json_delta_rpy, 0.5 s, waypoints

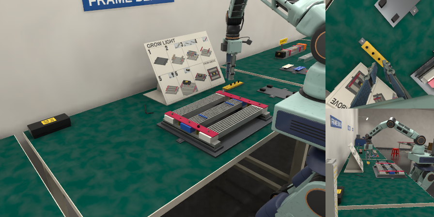R 568 -276 870, 0 2 -100, -87 49 1, 21. Base. Camera -203 784 1302, 71 -56 -43, -64 -77 -5

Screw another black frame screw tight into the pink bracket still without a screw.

{"arm": {"position": {"x": -6.0, "y": -9.6, "z": -30.7}, "rotation": {"roll": 0.0, "pitch": 0.0, "yaw": -0.1}}, "base": {"forward": -0.2, "left": 0.1, "turn_left": 0.0}}
